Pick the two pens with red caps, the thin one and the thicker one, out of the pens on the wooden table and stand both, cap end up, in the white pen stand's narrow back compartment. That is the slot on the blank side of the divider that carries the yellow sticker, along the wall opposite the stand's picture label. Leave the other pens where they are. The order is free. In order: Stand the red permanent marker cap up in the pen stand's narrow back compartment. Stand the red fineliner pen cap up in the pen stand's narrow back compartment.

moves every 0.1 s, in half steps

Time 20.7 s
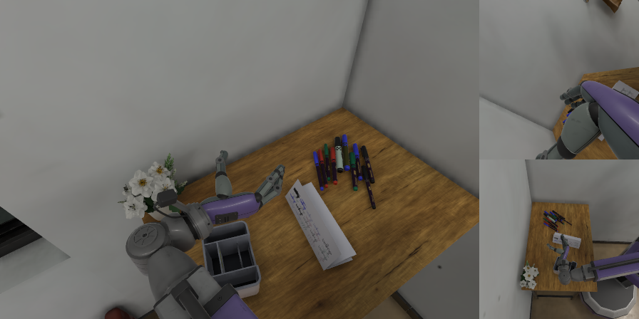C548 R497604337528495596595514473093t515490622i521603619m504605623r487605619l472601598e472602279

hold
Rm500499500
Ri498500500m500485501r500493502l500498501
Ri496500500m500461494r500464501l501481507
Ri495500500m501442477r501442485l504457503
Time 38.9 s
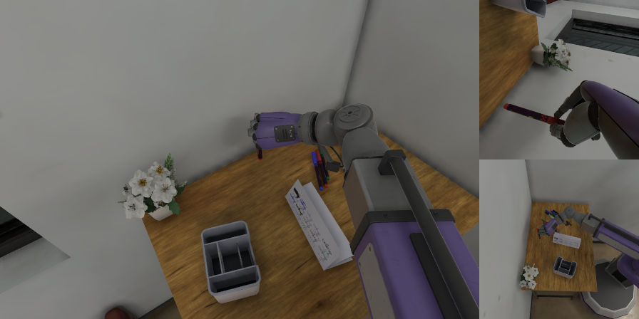C548 R502615372469550581406494467000t513537622i516559622m507534577r492530569l482530563e542587316

R449476397495464503500m500499498r499500497
R450476400495464503500t501508498r500500497l501500498
R451478398495464503500m500500498l501500499
R451482398495464503500
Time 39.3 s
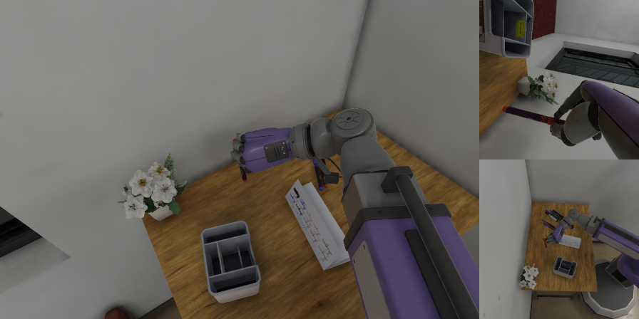C548 R490609348448552568418491444000t512537623i516558622m507533576r492530567l482531561e538584307

R449484397495462503500
R450486400493460502500
R451494402493456502500
R456502408492452504500
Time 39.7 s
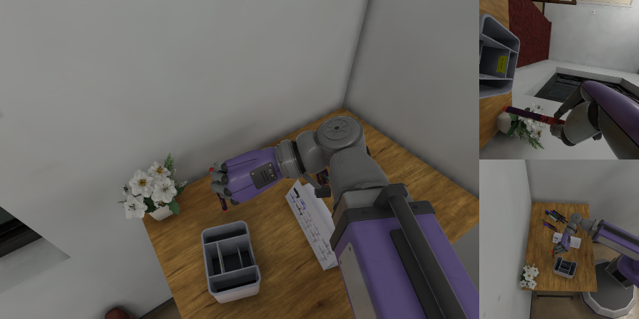C548 R480607327431553550436488424000t512537623i516558622m507533575r492530567l482531561e532582300

R465512426492454504500
R476518450495458503500
R488520473495468503500
R494518487496476501500
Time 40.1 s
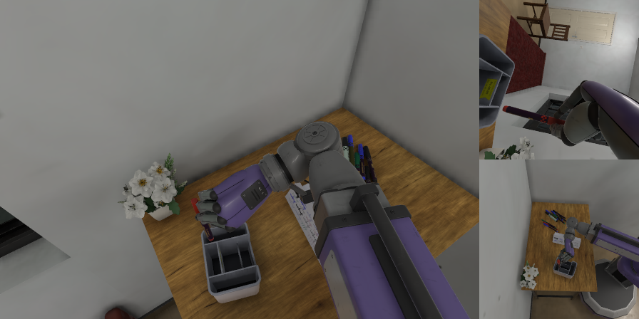C548 R474610315419553527460484410000t512537623i516558622m507533575r492530567l482531561e527586303

R497510495i501495499
R499504497498494499500t502507498i501497499m500500501r499500500l501500501
R501500498m500500502r499500501l501500502
Rr500500502
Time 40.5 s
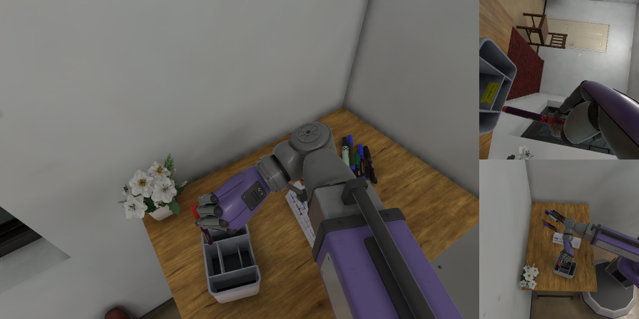C548 R474612314418553521466483408000t513537623i517559622m507533576r492530567l482531561e526587306

Rm500500502l501501502
hold
R498502499
R496508499498500499500
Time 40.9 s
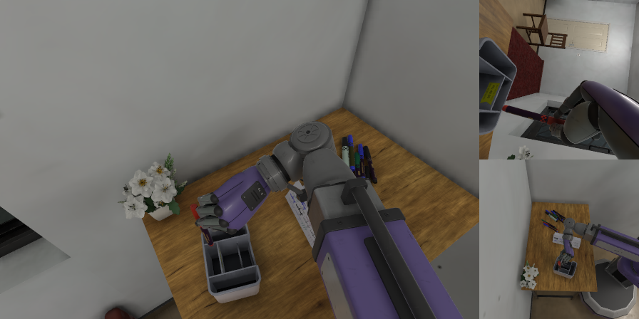C548 R474612314418553521465482408000t513537623i517559622m507533577r492530569l482531563e526587306

R497512497496500499500
R499514497496500499500
R499520497
R501528498498500499500
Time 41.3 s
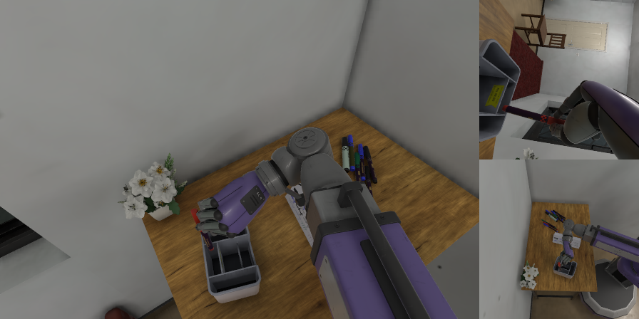C548 R473616314418554519465481408000t513537623i517559622m507533577r492530569l482531563e526590306

R501538496
R502548494
R502554492
R502554492
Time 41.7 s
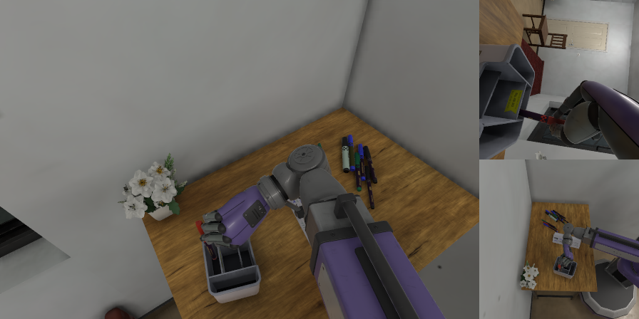C548 R474626313418554519465480408000t513537623i517559622m507533577r492530569l482531563e526597305

R502548494
R501538496
R501530496
R501520498
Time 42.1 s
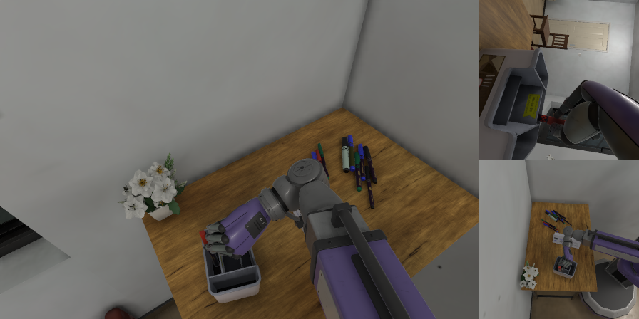C548 R474633312418554519465480408000t513537623i517559622m507533577r492530569l482531563e526604305

R501514498
hold
hold
hold
Rt501503499i500498500
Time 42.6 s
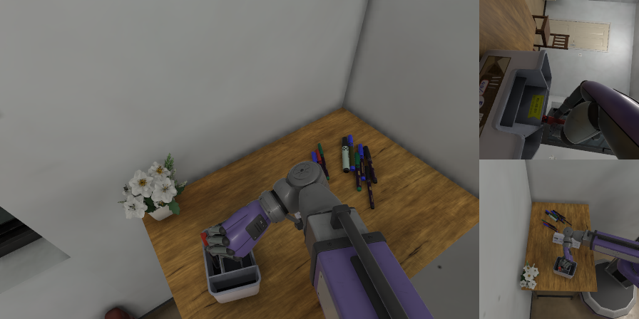C548 R474635312418554519465480408000t513537623i517559622m507533577r492530569l482531563e526606305

Rt499500500i500501500m500500499l501500500
Rt500499500m500500499l501500500
Rm500500501l500500501
Rt500499500i500501500m500500501l500500501
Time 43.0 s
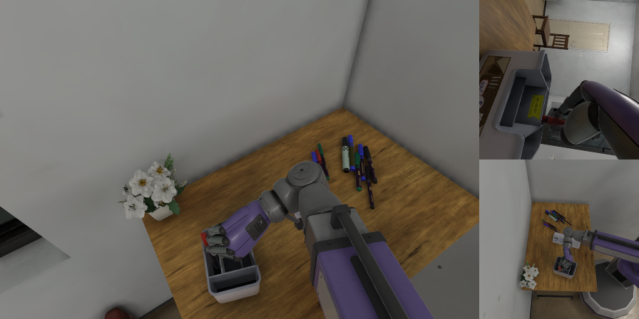C548 R474635312418554519465480408000t513535623i517560622m507533576r492530569l482531563e526606305

Rl500501500
Rt500495500i499505501r500500501l501500500
Rt502492499i499508501m500501505r500501503l500500504
Ri499507501m500502507
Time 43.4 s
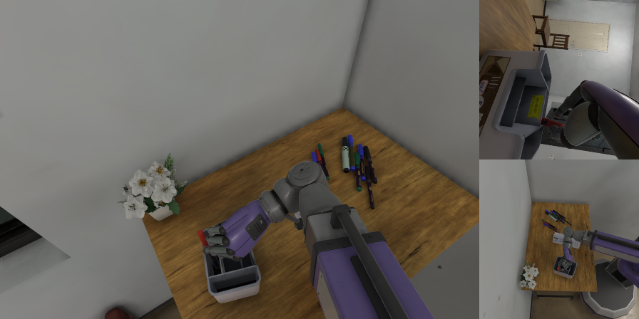C548 R474635312418554519465480408003t513531623i516565623m507534578r492530570l482531563e526606305

Ri499503500m500502507r499501504l500501506
Rm500502505
Rr499501503
Rm500501502r500500502l501501502
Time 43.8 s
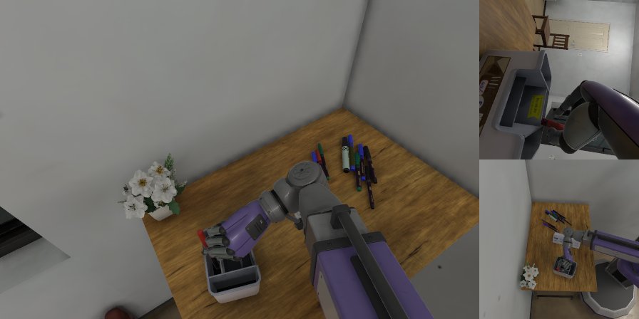C548 R474635312418554519465480408010t515527622i515568623m507536586r492531576l482532569e526606305

Rr500500502l501501502
hold
Rr500500501
hold
R503498499
R514492494
R528486490
R539482489497506495500
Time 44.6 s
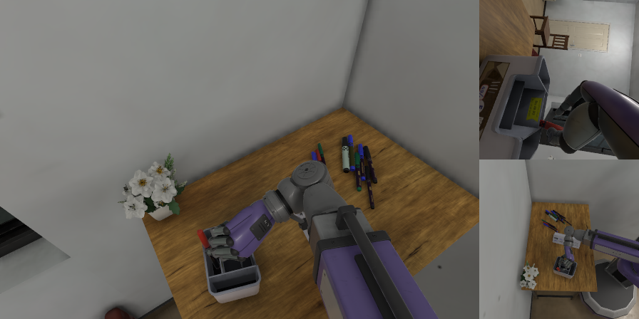C548 R477633311418554519465480408010t515527622i515568623m507536587r492531578l482532570e529605304

R543482497495514488500
R548488522490526478500
R553496551486536472500
R560502574486538472500
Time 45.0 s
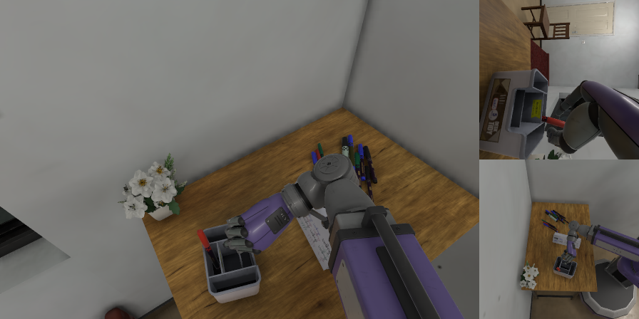C548 R487632315430566528448480417010t515527622i515568623m507536587r492531578l482532570e536599302

R565504586489536475500
R566506590490534480500
R567508591491532482500
R569508593493530483500
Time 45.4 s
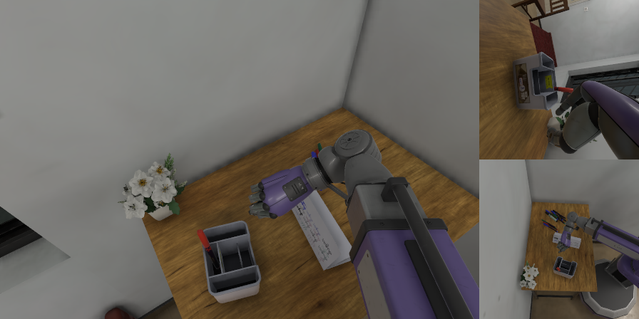C548 R501633334448578536427483433010t515527622i515568623m507536587r492531578l482532570e545595311

R567510591495528484500
R567512591494528486500
R567512593494528487500
R567514593494528487500
